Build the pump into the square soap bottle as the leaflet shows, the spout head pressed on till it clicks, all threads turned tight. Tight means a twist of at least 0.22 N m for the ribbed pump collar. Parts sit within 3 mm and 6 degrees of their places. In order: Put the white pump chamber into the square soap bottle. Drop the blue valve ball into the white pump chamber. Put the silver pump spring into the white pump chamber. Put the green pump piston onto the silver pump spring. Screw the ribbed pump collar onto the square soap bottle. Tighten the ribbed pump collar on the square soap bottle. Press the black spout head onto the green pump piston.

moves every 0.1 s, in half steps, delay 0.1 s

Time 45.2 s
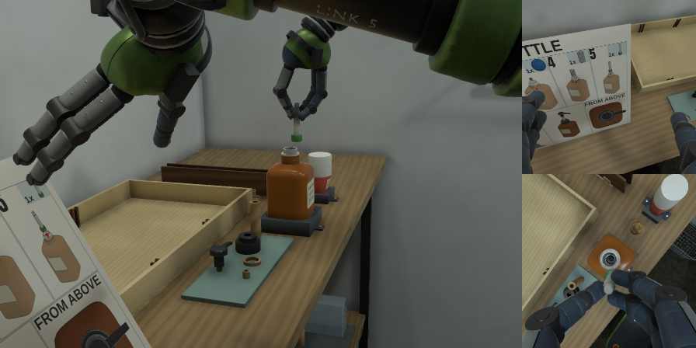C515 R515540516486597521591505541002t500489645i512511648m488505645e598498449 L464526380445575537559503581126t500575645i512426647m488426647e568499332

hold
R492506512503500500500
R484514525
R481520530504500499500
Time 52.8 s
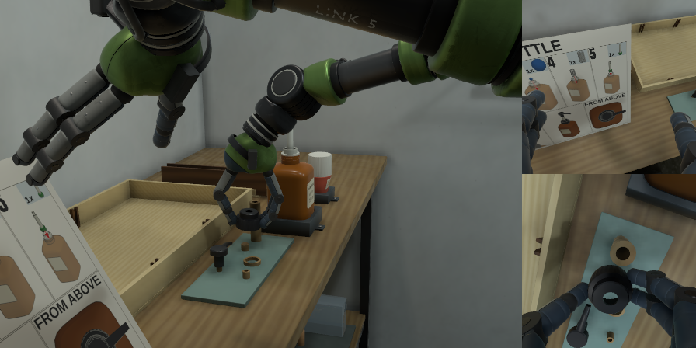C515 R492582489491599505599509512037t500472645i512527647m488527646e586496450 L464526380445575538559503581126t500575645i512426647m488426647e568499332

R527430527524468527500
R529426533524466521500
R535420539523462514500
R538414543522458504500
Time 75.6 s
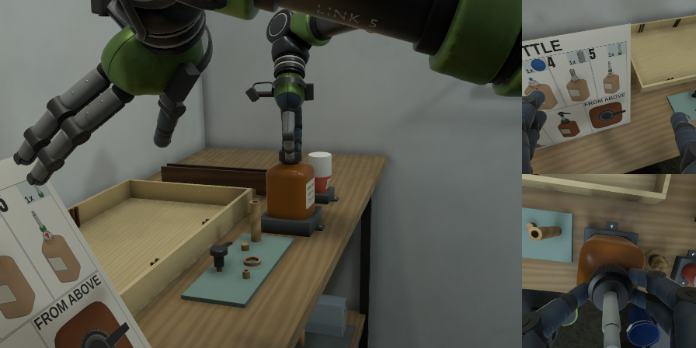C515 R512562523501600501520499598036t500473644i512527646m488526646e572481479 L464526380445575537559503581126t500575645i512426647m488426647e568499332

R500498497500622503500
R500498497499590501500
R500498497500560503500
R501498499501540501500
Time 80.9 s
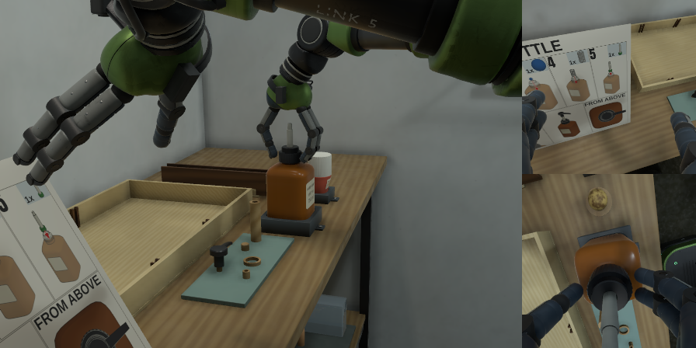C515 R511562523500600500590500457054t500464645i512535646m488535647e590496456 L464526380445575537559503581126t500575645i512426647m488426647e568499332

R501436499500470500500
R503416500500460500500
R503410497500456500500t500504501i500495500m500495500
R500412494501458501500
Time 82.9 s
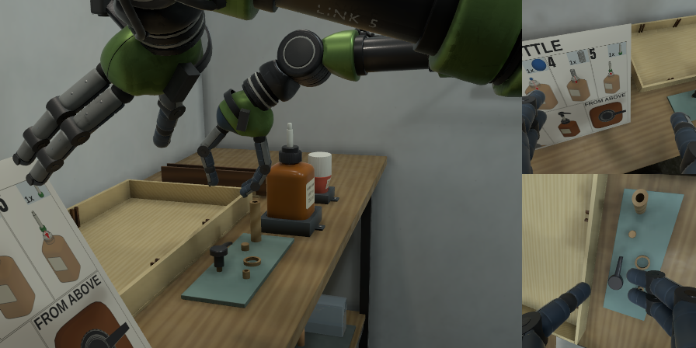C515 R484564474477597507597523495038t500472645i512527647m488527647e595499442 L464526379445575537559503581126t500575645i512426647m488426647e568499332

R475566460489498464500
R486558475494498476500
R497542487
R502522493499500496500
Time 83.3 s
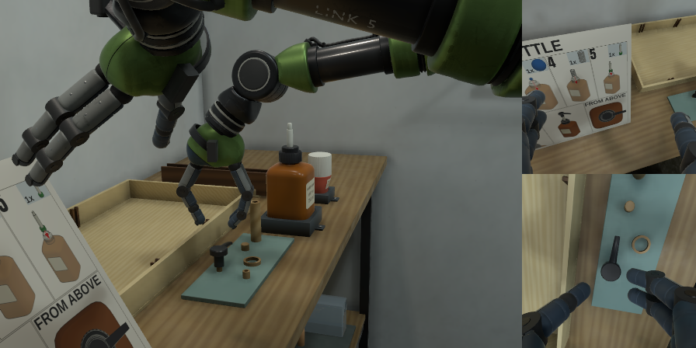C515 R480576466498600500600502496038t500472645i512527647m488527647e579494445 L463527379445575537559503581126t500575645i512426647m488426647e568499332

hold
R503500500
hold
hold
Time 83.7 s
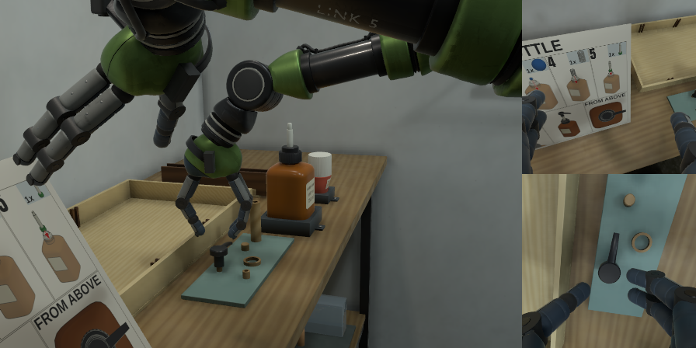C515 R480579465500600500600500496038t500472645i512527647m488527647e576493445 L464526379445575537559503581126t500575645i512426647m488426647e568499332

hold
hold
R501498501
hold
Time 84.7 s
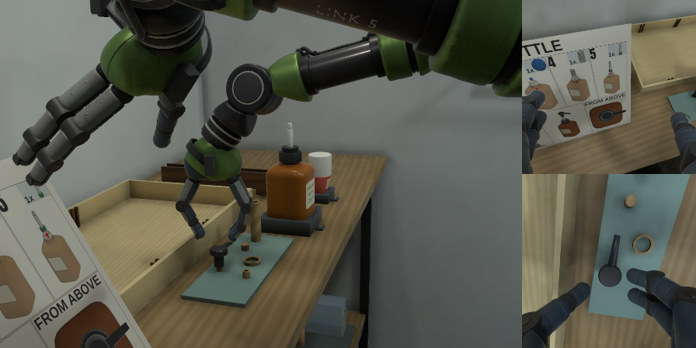C515 R480581466500600500600500496038t500472645i512527647m488527647e575493446 L464527379445575538559503581126t500575645i512426647m488426647e568499332

R503532500
R503528500
R503518500
hold
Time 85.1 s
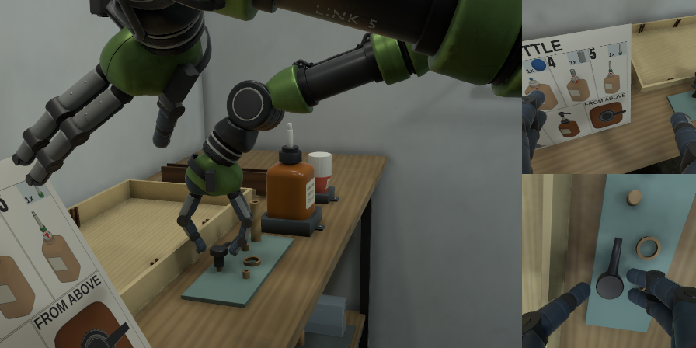C515 R480587466500600500600500496038t500472645i512527647m488527647e572491447 L463527379445575537559503581126t500575645i512426647m488426647e568499332

hold
Rt500504500i500495500m500496500
Rm500495500
Rt500505500i500495500
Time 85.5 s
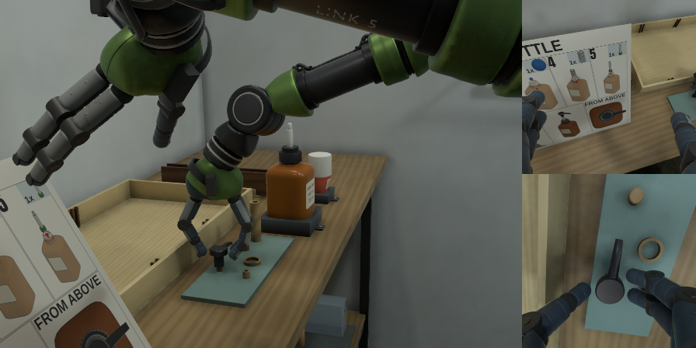C515 R480588466500600500600500496035t500473645i512525647m488526647e571491447 L464526379445575538559503581126t500575645i512426647m488426647e568499332

Rt500504500i500494500m500495500
Rt500504500i500495500m500495500
Rt500504500i500495500m500495500
Rt500502500i500494500m500495500
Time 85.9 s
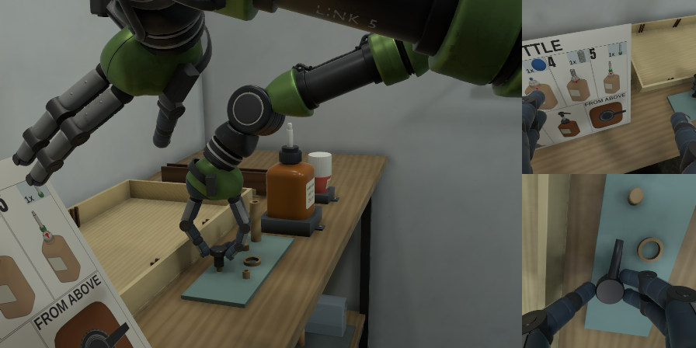C515 R480588466500600500600500496025t500478645i512519647m488520647e571491447 L464527379445575538559503581126t500575645i512426647m488426647e568499332

Rt500503499i500497499m500498499
Rt500509497i500493497m500494498
Rt500515494i500490495m500490496
Rt500516494i500488496m500488496
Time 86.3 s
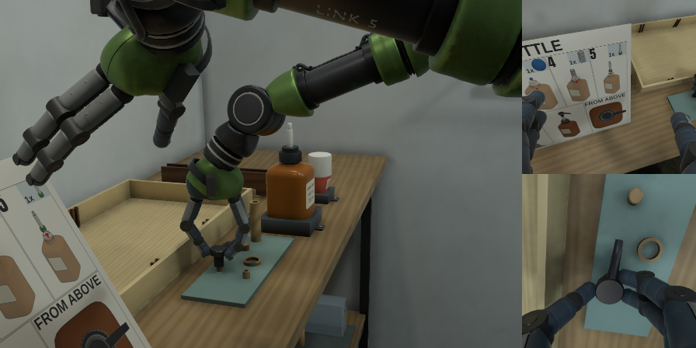C515 R480588466500600500600500496022t500479645i512517647m488519647e571491447 L464526379445575538559503581126t500575645i512426647m488426647e568499332

Ri500488496m500487496
hold
hold
R501472499
R503446500500498503500
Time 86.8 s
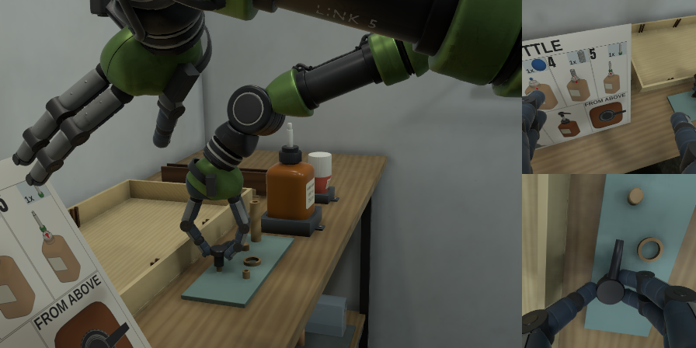C515 R480588466500600500600500496021t500480645i512517646m488519647e571491447 L464526379445575538559503581126t500575645i512426647m488426647e568499332

R508420509503500513500
R517410517506500524500
R529408530509500535500
R538410543512500540500
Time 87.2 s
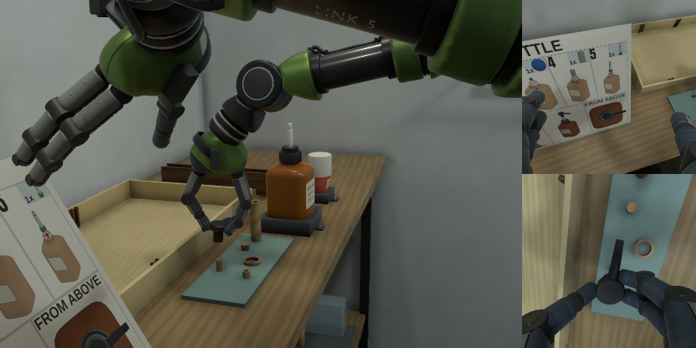C515 R481576468492600502600508496020t500480644i512517646m488519647e580495445 L463527379445575538559503581126t500575645i512426647m488426647e568499332

R546410558516500542500
R554410570516502539500
R558410580515502526500
R561414587512502513500
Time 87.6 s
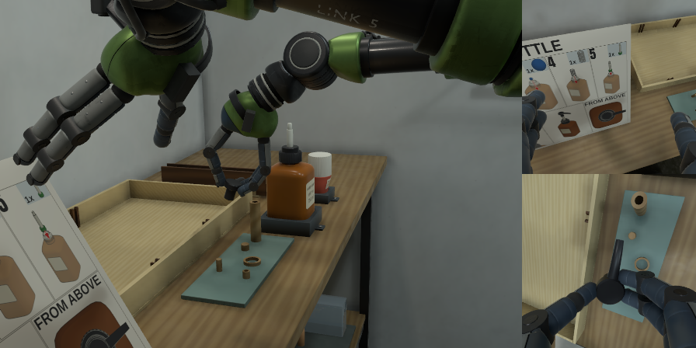C515 R487561477470595510595530497020t500480644i512517646m488519647e599499441 L464526379445575538559503581126t500575645i512426647m488426647e568499332

R562418594511502503500
R565422597510502496500
R565428597506504489500
R565434597501504480500
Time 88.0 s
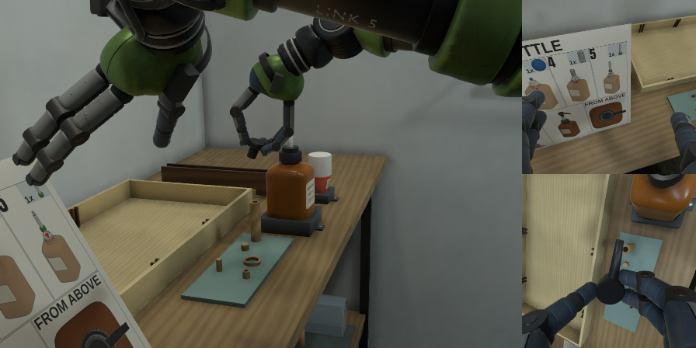C515 R497548493467593516594533498020t500480644i512517646m488519647e606500439 L463527379445575538559503581126t500575645i512426647m488426647e568499332

R561442596493502471500
R558448593487502464500
R556458590481502461500
R552466582480502462500
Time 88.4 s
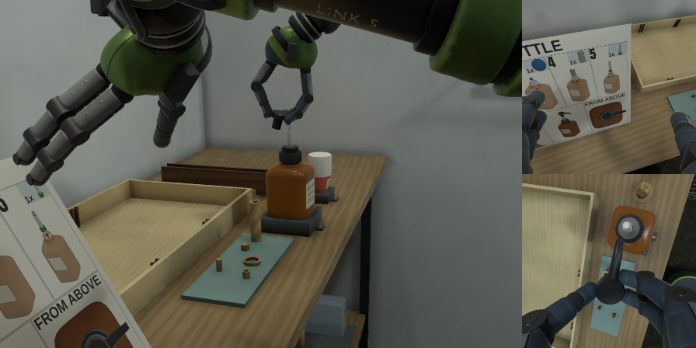C515 R507538509482598512598518496020t500480644i512517646m488519647e601499444 L464526379445575538559503581126t500575645i512426647m488426647e568499332

R541484565482502468500
R530500543487502477500
R517506522
R509504508
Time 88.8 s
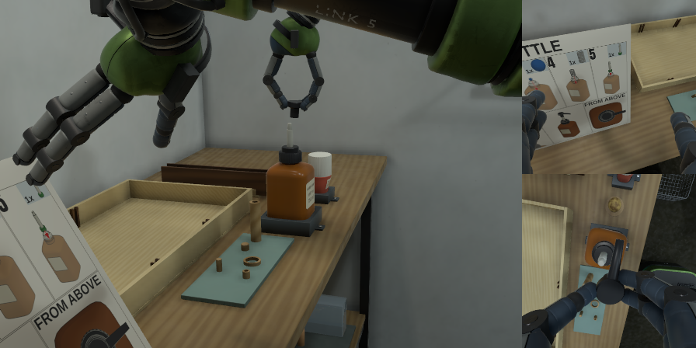C515 R514537519499600503600501494020t500480644i512517646m488519647e592496455 L463527380445575537559503581126t500575645i512426647m488426647e568499332

R504500502
hold
hold
hold
R490502509497504497500t500521491i500482493m500481492
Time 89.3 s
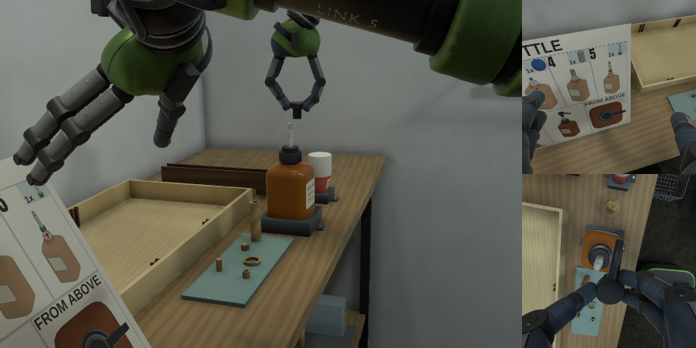C515 R515537520501600502600499494020t500480644i512517646m488519647e591496456 L464526380445575537559503581126t500575645i512426647m488426647e568499332

R482506519493508495500t500523490i500480492m500479491
R477510523493508495500t500524490
R482514519496506496500
R491516511497504497500
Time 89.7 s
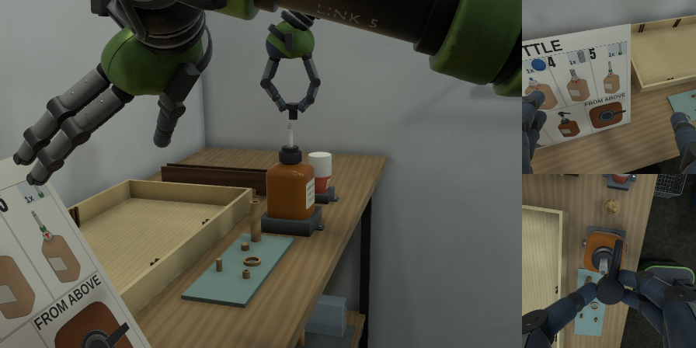C515 R512538522503600499600497491020t500481644i512516646m488518646e588495460 L464526380445575537559503581126t500575645i512426647m488426647e568499332

R497516503
R501516499
R503518497
R503524497
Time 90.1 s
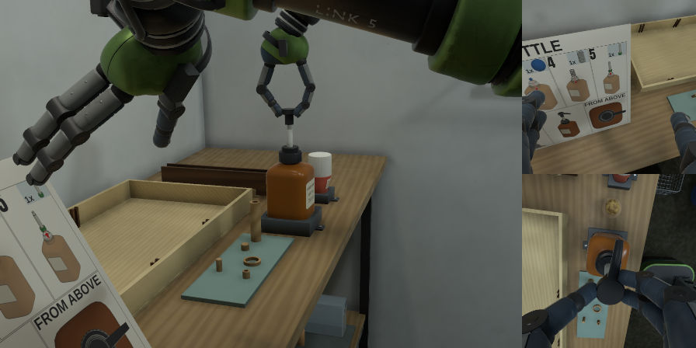C515 R511541524504600498599495489019t500481644i512517646m488518646e586494461 L464526380445575537559503581126t500575645i512426647m488426647e568499332

R503528497
R501530499
R503532497500500500500
R504532499t500524489m500481493
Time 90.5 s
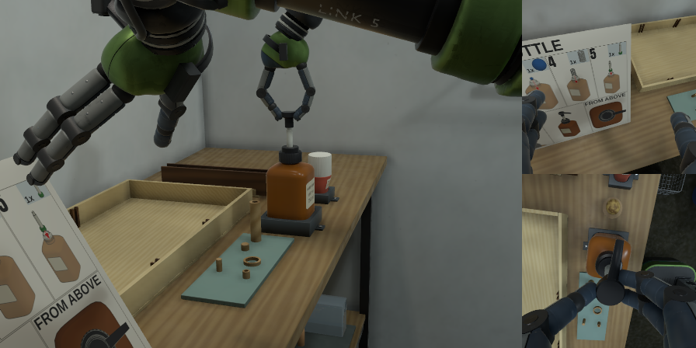C515 R511542523504600499599496489019t500481644i512516646m488518646e586493461 L464526379445575538559503581126t500575645i512426647m488426647e568499332

R504522499
R504518499
R503512497
R503508497
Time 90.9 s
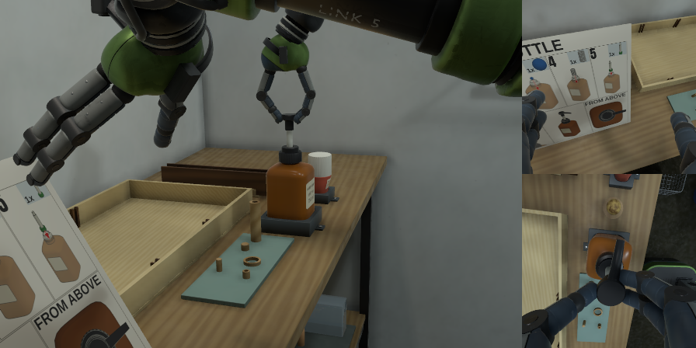C515 R511544524504600499599496489019t500482644i512517646m488519646e586494461 L464526379445575538559503581126t500575645i512426647m488426647e568499332

R504504499
R504498499
R506496498
R503494497
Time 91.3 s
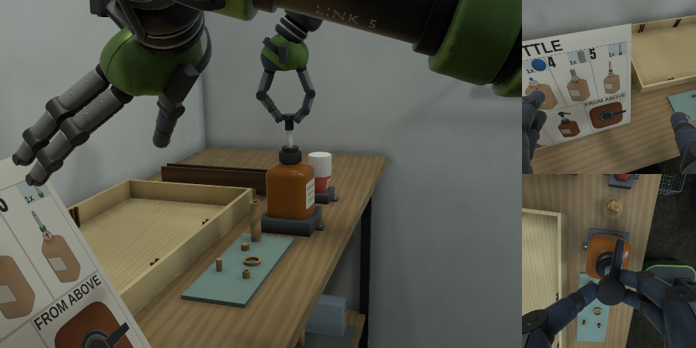C515 R511543524504600498599496489019t500481644i512517646m488519646e586494461 L463527380445575537559503581126t500575645i512426647m488426647e568499332

R503496497
hold
hold
hold
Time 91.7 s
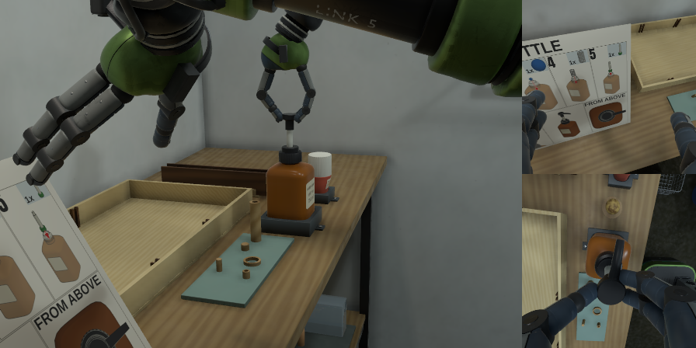C515 R511543523504600498599496489019t500482644i512517646m488519646e587494461 L464526380445575537559503581126t500575645i512426647m488426647e568499332

hold
Rt500512496i500489497m500489497
Rt500499500i500499500m500499500
Rt500498500i500501500m500501500
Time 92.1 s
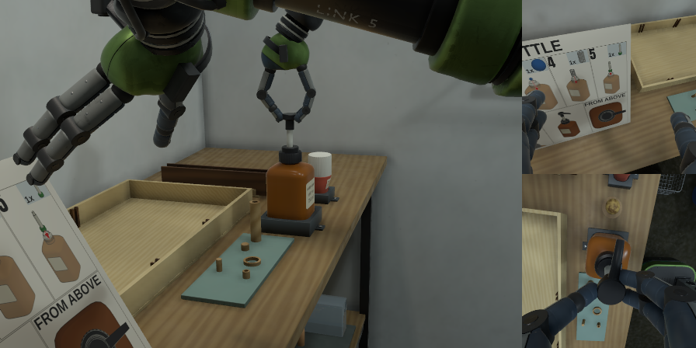C515 R511543523504600498599496489020t500481644i512517647m488519646e587494461 L464526380445575537559503581126t500575645i512426647m488426647e568499332

Rt500498500i500503500m500503500
Rt500498500i500504500m500504500
Rt500492500i500511499m500509499
Rt500489501i500512500m500509500
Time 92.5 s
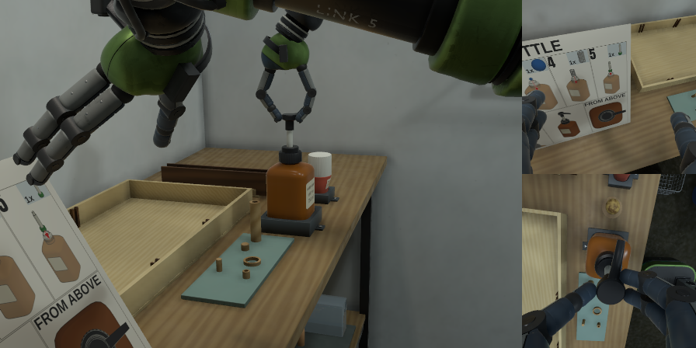C515 R511543523504600498599496489026t500478644i512520647m488522647e587494461 L464526380445575537559503581126t500575645i512426647m488426647e568499332

Rt500492501i500509500
hold
hold
R501496499t500499500
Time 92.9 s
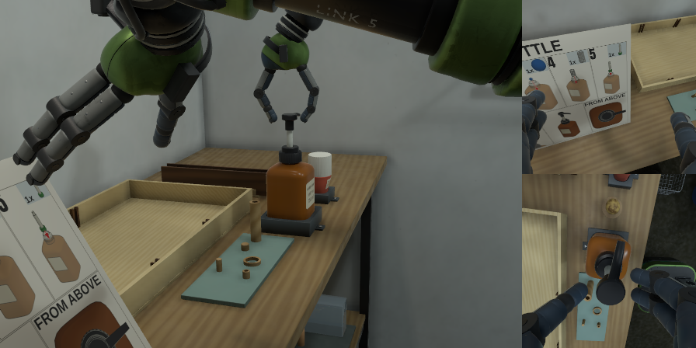C515 R511543523504600498599496489045t500469645i512531647m488531647e587494461 L464526380445575537559503581126t500575645i512426647m488426647e568499332

hold
R501486499
R503470497
R506452495503500503500t500498500i500502500m500502500
R513442488507500507500
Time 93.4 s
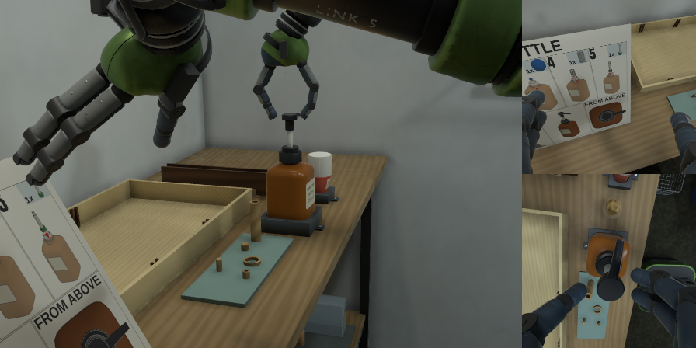C515 R511540523504600498599496489046t500468645i512531647m488531647e587494461 L464526380445575537559503581126t500575645i512426647m488426647e568499332

R521440481515500516500t500494500i500506500m500506500
R531444472520500525500
R537444467525498531500t500493500i500507500m500508500
R542446463526498533500t500495500i500506500
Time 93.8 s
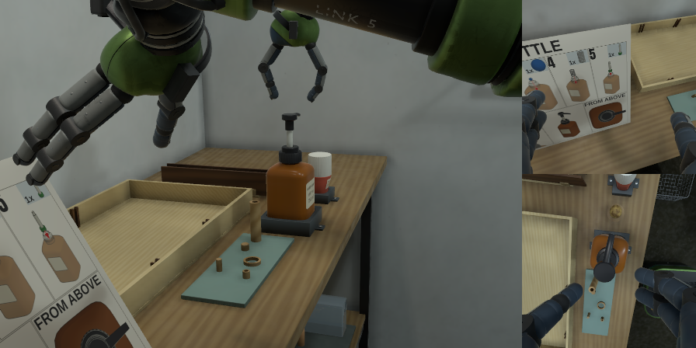C515 R514531521494600507599507489056t500463645i512536647m488536647e592496456 L463527380445575537559503581126t500575645i512426647m488426647e568499332

R540448464525498531500t500494500i500506500m500506500
R534456469521500527500m500504500
R525468480514500519500
R513482488509500510500
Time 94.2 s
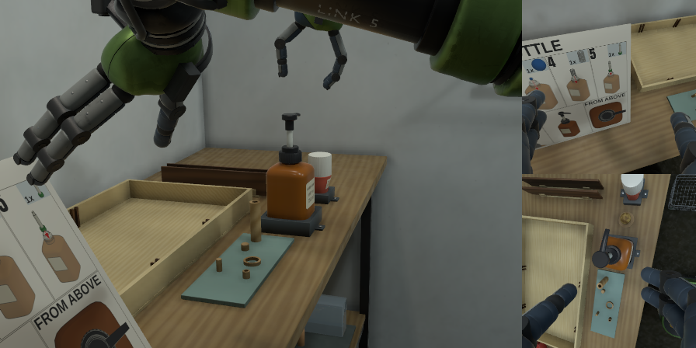C515 R520523516477595520597525492068t500457645i512542647m488542647e604500444 L464526379445575538559503581126t500575645i512426647m488426647e568499332

R506494495504500504500i500501500
R501498499
hold
hold
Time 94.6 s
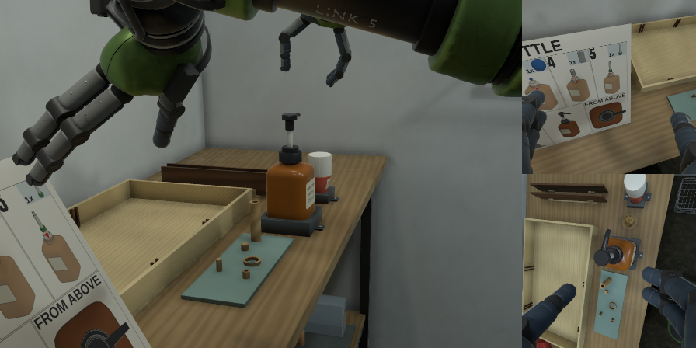C515 R521522515474594523596528493069t500456645i512543647m488542647e607500440 L463527380445575537559503581126t500575645i512426647m488426647e568499332

hold
hold
hold
hold
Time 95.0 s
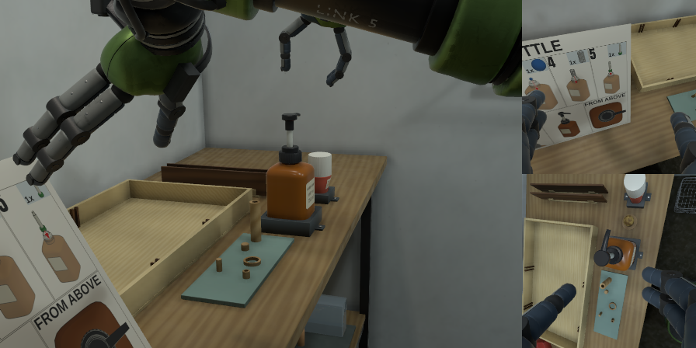C515 R521521515474594522596528493069t500456645i512543647m488542647e607500440 L464526380445575537559503581126t500575645i512426647m488426647e568499332

hold
hold
hold
hold
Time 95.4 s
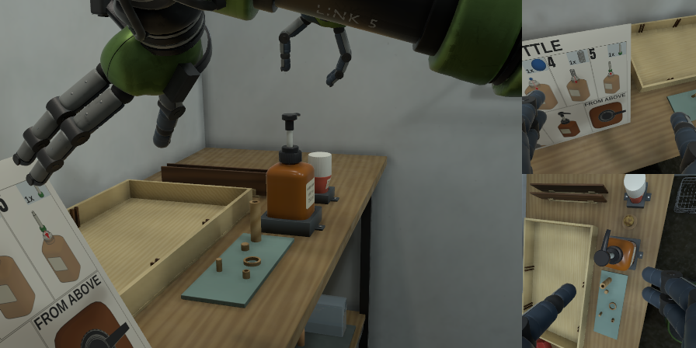C515 R521521515474594522596528493069t500456645i512543647m488542647e607500440 L464527380445575537559503581126t500575645i512426647m488426647e568499332

done
